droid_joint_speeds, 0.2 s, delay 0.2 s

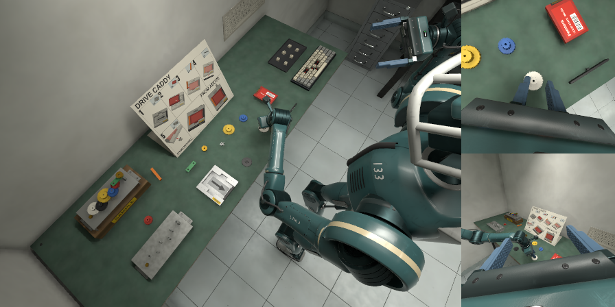R joints 8 44 67 144 -68 90 -13, 283 -300 460, 77 61 -18, 63 -72 28, 110. L joints 42 -4 -58 78 -155 78 19, 491 -123 58, 34 -30 -89, -66 -75 0, 32. Torso joints 434. Base. Camera 267 402 961, 26 -31 -91, -79 -62 -2

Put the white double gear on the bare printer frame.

[0.01, 0.03, 0.00, 0.00, 0.01, -0.01, 0.02, 0.00, 0.14, 0.09, -0.26, -0.18, 0.21, -0.27, 0.12, 0.74, -0.006, 0.000, 0.000, 0.00]
